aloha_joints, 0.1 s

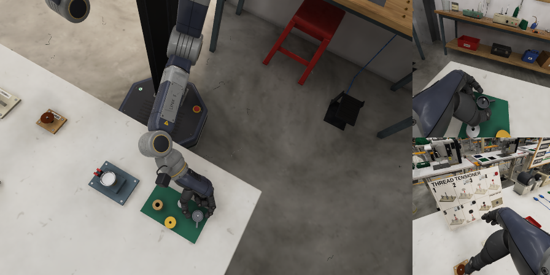R joints -4 8 21 143 1 -103 50, 396 -254 279, 44 40 -80, 59 -80 -7, 96, tips 15 -12 123, 21 106 124, 4 106 125, -13 107 122, -28 104 102. L joints -31 12 39 73 -63 -61 138, 525 371 29, 67 25 -70, 34 -94 0, 23, tips 16 -21 124, 15 -73 125, 6 -43 74, -10 -40 65, -22 -39 59. Torso joints 656. Base. Camera 571 343 724, -36 -3 -93, -33 94 9
[-0.546, 0.213, 0.686, 1.280, -1.101, -1.068, 2.416, 0.23, 0.016, -0.021, 0.124, 0.015, -0.073, 0.125, 0.006, -0.043, 0.074, -0.010, -0.040, 0.065, -0.022, -0.039, 0.059, -0.075, 0.131, 0.373, 2.491, 0.017, -1.801, 0.870, 1.00, 0.015, -0.012, 0.123, 0.021, 0.106, 0.124, 0.004, 0.106, 0.125, -0.013, 0.107, 0.122, -0.028, 0.104, 0.102, 0.656, 0.000, 0.000, 0.000]

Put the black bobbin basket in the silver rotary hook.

[-0.537, 0.215, 0.684, 1.244, -1.119, -1.044, 2.449, 0.23, 0.016, -0.019, 0.125, 0.015, -0.075, 0.126, 0.006, -0.043, 0.075, -0.009, -0.040, 0.066, -0.021, -0.039, 0.059, -0.075, 0.130, 0.374, 2.492, 0.018, -1.801, 0.870, 1.00, 0.015, -0.012, 0.123, 0.021, 0.106, 0.124, 0.004, 0.106, 0.125, -0.013, 0.107, 0.122, -0.028, 0.104, 0.102, 0.656, 0.000, 0.000, 0.000]
